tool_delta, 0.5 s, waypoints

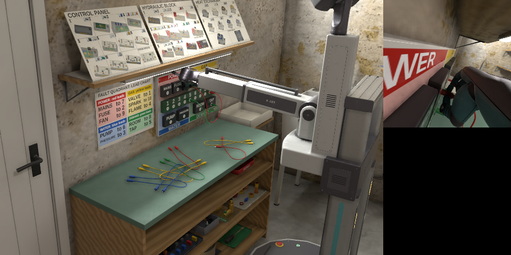R 3 710 2441, -14 85 50, 57 -34 75, 0, tips 17 36 104, 19 57 102, 7 33 70, -8 29 64, -17 30 57. Base. Camera 1027, 1 37 93, 100 -2 0

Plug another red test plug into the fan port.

R498499500500501499501t499500500i500501500m500500501r500500501l500500501 B500499500
